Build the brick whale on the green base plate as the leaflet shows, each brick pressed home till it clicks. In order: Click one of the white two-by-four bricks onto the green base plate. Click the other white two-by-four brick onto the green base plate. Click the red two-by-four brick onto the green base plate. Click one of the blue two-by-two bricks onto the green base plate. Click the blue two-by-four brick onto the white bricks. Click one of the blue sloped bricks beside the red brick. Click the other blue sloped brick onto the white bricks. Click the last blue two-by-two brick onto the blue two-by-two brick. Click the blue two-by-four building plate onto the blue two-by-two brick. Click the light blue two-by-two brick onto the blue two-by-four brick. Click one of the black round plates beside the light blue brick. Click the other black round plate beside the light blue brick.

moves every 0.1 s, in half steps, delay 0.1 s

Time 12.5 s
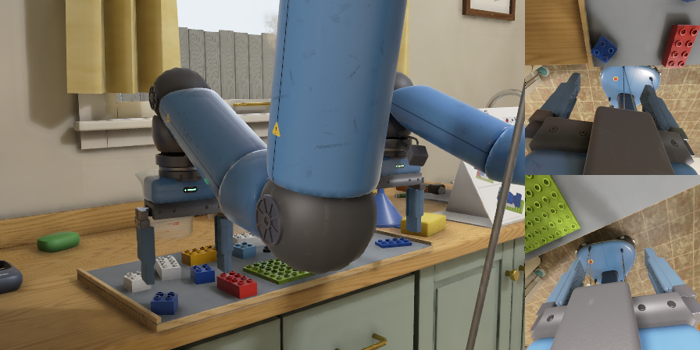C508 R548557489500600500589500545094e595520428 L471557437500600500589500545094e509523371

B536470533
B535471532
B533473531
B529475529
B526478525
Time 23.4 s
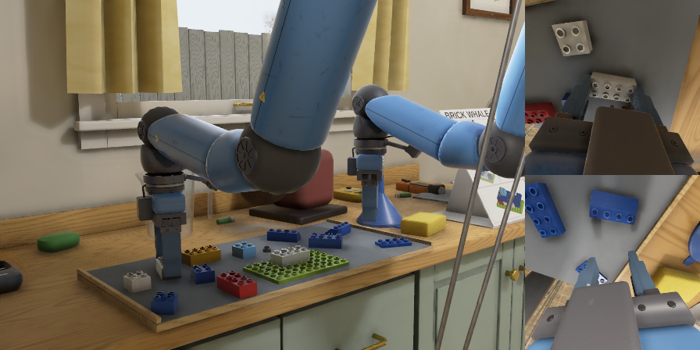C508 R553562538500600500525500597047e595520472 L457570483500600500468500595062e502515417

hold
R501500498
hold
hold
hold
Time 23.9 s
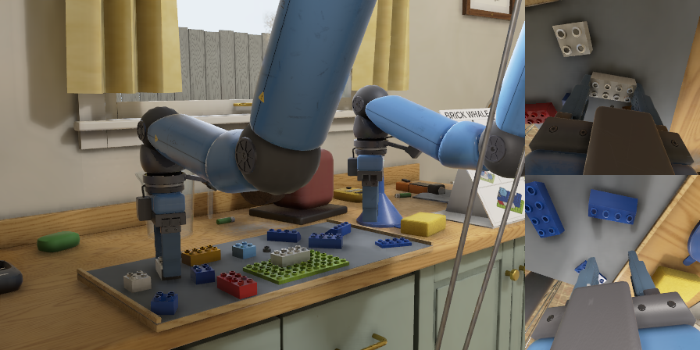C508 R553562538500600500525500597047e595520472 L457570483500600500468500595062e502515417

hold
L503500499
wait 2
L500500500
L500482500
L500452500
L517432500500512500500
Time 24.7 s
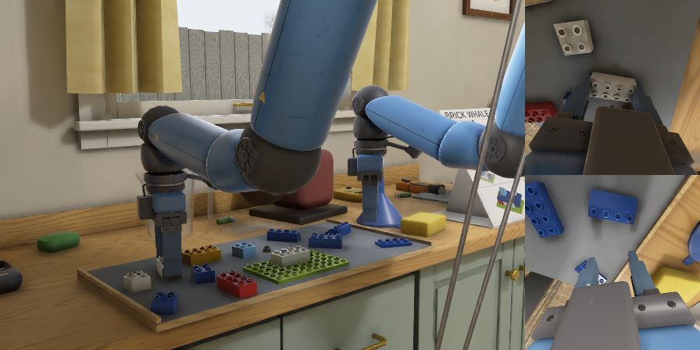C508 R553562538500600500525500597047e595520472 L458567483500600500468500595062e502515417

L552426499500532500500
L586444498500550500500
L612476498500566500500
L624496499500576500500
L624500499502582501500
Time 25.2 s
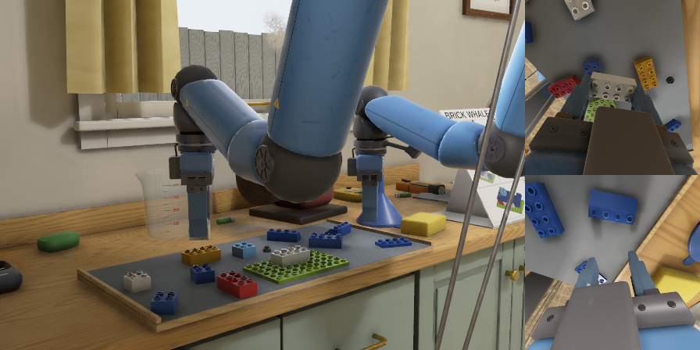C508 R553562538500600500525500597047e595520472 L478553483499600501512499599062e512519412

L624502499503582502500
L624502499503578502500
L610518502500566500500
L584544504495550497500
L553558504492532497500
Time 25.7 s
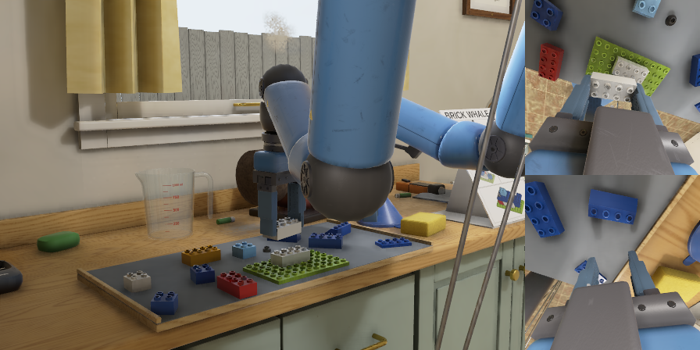C508 R553562538500600500525500597047e595520472 L510556483499600502573499568062e522521406

L518554505
L499538504
hold
hold
hold
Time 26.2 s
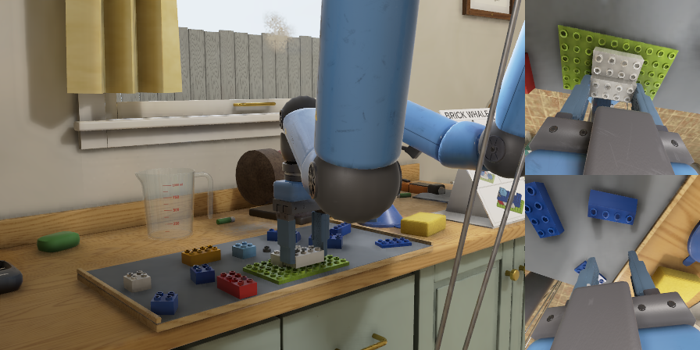C508 R553562538500600500525500597047e595520472 L514566484500600500579500561062e522521406

hold
L499502502
L498506503
L498506503502502501500
L499506502
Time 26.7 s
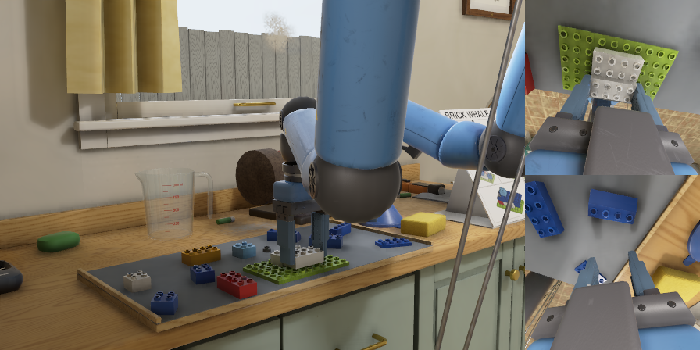C508 R553562538500600500525500597047e595520472 L514567484500600500579500561062e522521406

L501510498500500500500
L501516498
L501524498
L501532498
L501528498
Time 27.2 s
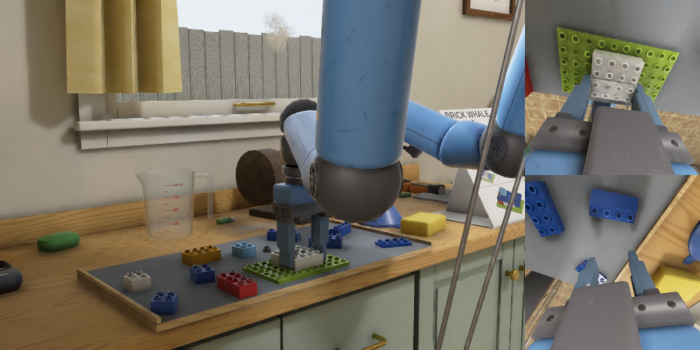C508 R554561538500600500524500597047e595520472 L514568484499600501579500561062e522521406

hold
hold
L501514498
L501502498500500500510
L501500498500500500509
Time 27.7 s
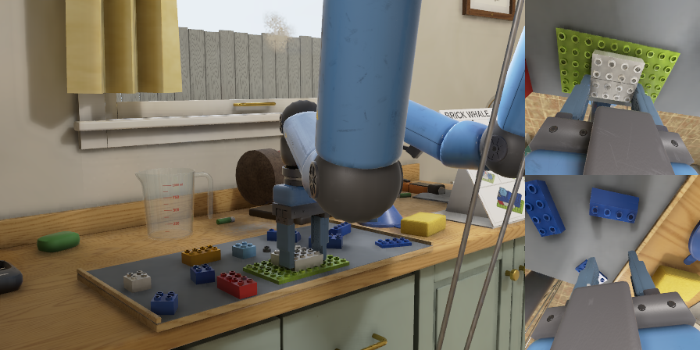C508 R554562538500600500525500597047e595520472 L514568484499600500579500561062e522522405

hold
hold
hold
hold
hold
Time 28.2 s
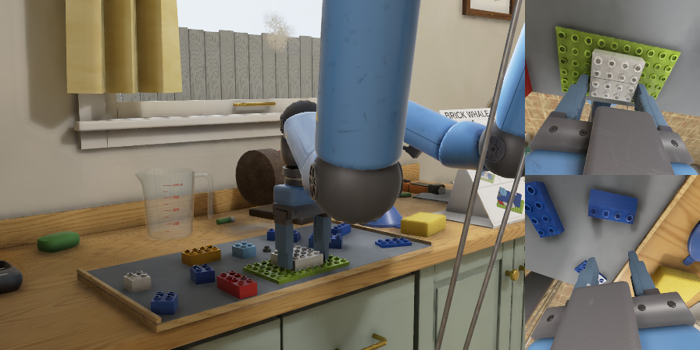C508 R554562538500600500525500597047e595520472 L514568484499600500579500561071e522521405

hold
R500500500
L498494499
L498468496
R500500500 L493444493498492499504
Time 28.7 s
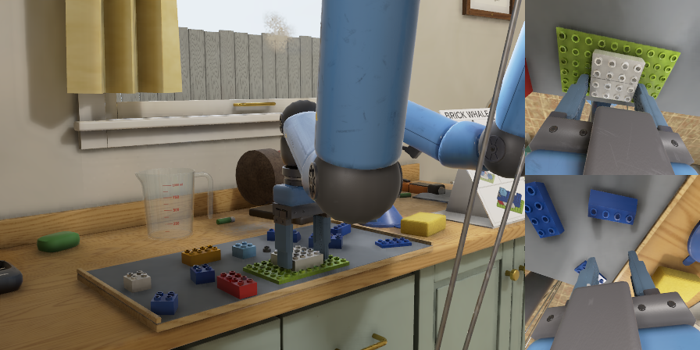C508 R553562538500600500525500597047e595520472 L514567484499600500579500561071e522521405

L469456474498456499500
L446482454500420500500
L440496445500404500500
L444500448500402500500
L449500451500402500500
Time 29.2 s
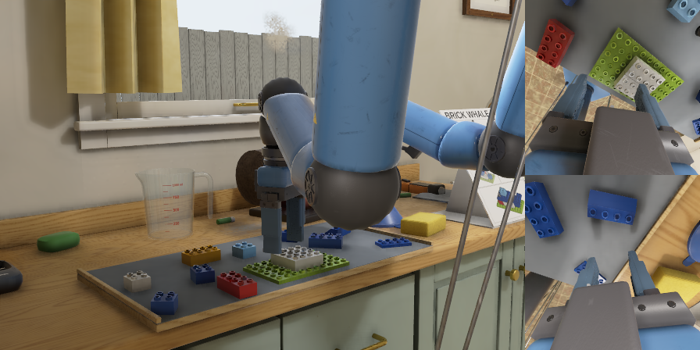C508 R553562538500600500525500597047e595520472 L503559474500600500530500595075e520523398

L449500454500404500500
L448502453500408500500
L448506453499416502500
L462518467499444502500
L481526482500476500500
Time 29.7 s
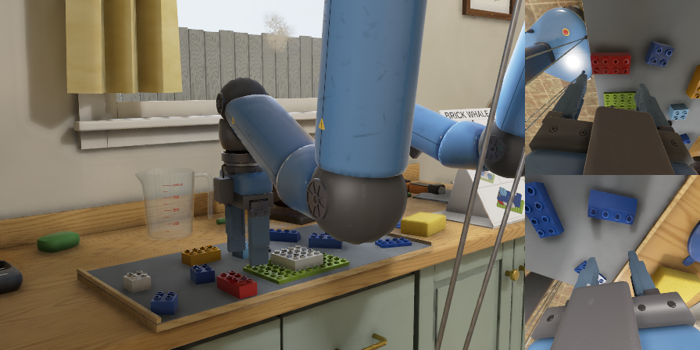C508 R553562538500600500525500597047e595520472 L488560461500600500448500585075e521524391

L493518493500492500500
hold
hold
hold
L501518498
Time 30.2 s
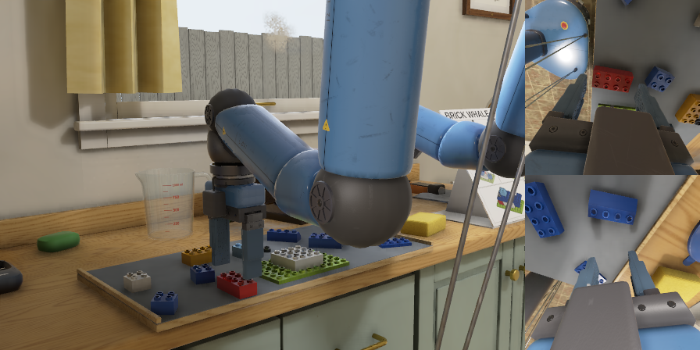C508 R553562538500600500525500597047e595520472 L487563460500600500442500582075e521524390

L501534498500502500500
L501530498
L500518500
L500510500
hold
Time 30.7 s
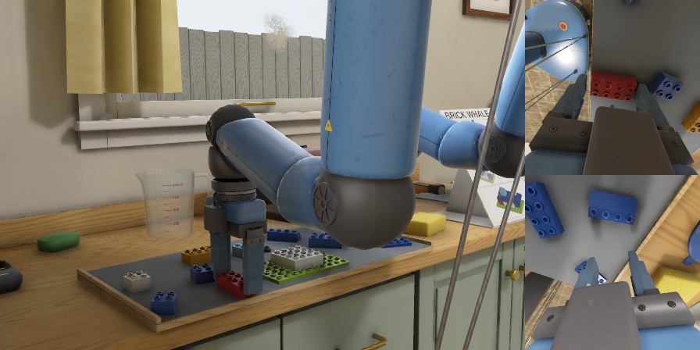C508 R553562538500600500525500597047e595520472 L487570460500600500443500582075e522524389

hold
L500498500500500500477
hold
hold
hold
hold
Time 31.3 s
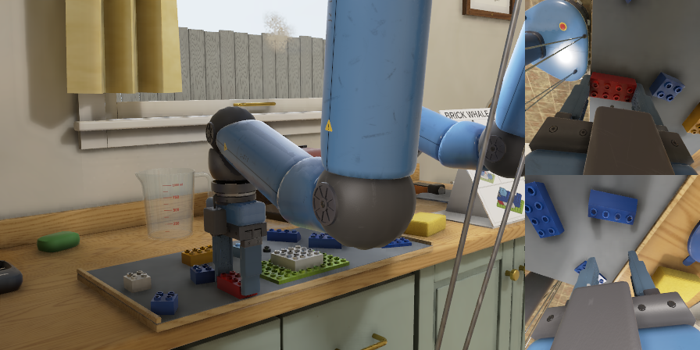C508 R553562538500600500525500597047e595520472 L487570460500600500443500582063e522524389

hold
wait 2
L501470498
L503438502502500501500
L515420520509498504500
L534420540515498506500
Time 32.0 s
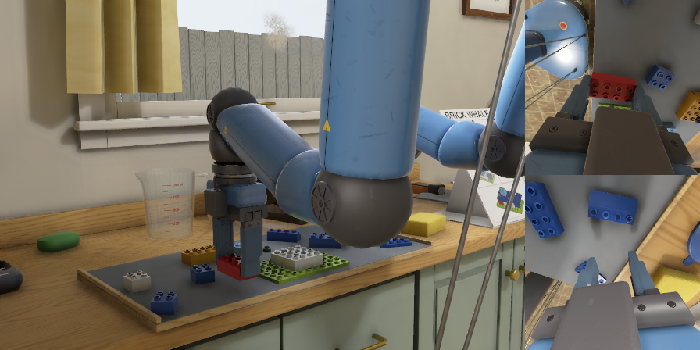C508 R553562538500600500525500597047e595520472 L488558462498600504442496582062e521524390

L558448561
L577480579501498498500
L584498586498496496500
L584502586496498495500
L585504584493498496500
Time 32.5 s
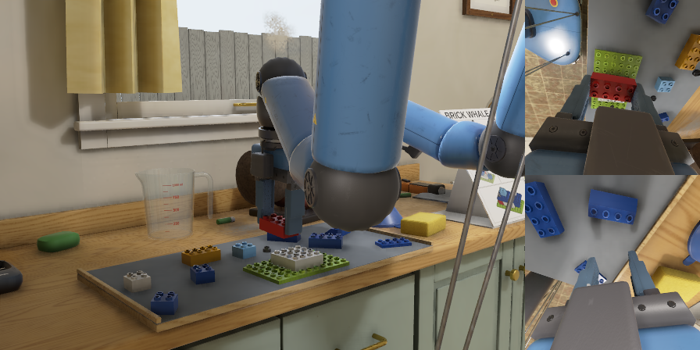C508 R553562538500600500525500597047e595520472 L509552482498600506441495580062e521521405

L581510576491496496500
L558538556492498497500
L533566534
L511566512
L500550500
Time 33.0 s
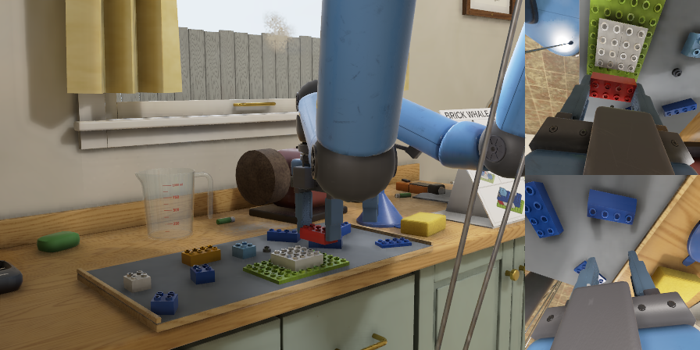C508 R554562538500600500525500597047e595520472 L522563496500600500440500580062e524518417

L496528495500500500500
hold
hold
hold
L498502499
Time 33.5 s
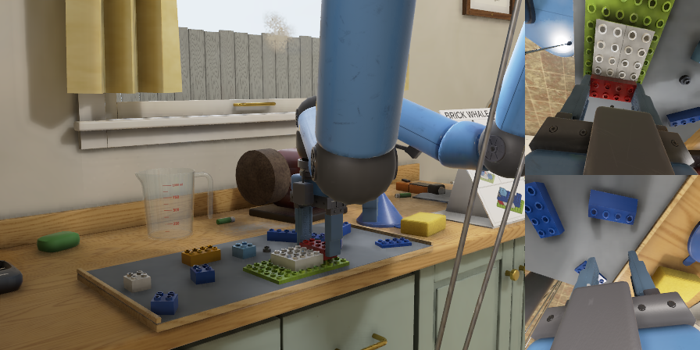C508 R553562538500600500525500597047e595520472 L522567495500600500440500580062e523518416

L497504498
L497506498
L498506499
L501510498
L501516498
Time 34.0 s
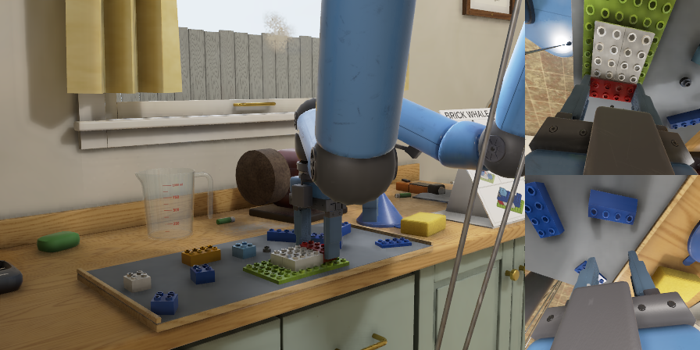C508 R553562538500600500525500597047e595520472 L521568495500600500440500580062e523518416

L501524498
L501532498
L501528498
hold
hold
L501514498
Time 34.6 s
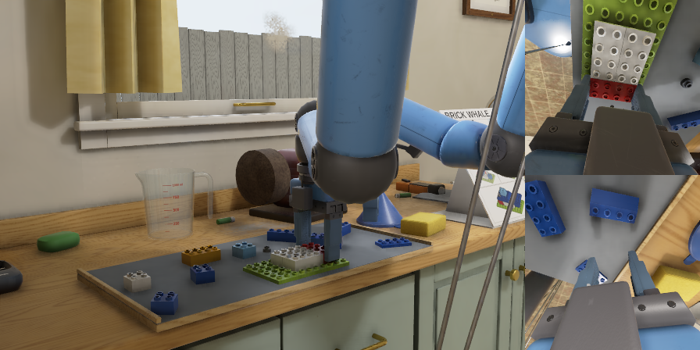C508 R554561538500600500524500597047e595520472 L521568495500600500440500580062e523518416

L501504498500500500510
L501500498500500500509
hold
hold
hold
